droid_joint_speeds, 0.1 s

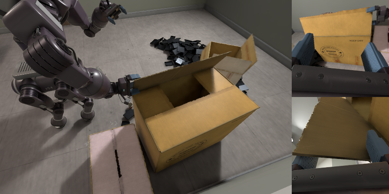R joints 15 103 -32 118 -71 -65 60, 603 -477 676, 99 11 -13, -11 -11 -99, 94. L joints 59 26 -13 138 -127 54 -38, 606 -9 859, 38 -92 -7, -86 -32 -40, 94. Torso joints 16. Camera 493 -1018 1254, 18 59 -79, 96 -29 0

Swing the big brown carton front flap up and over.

[-0.13, 0.45, -0.07, 0.03, 0.36, 0.32, 0.40, 0.00, 0.00, 0.00, 0.00, 0.00, 0.00, 0.00, 0.00, 0.00, 0.000]
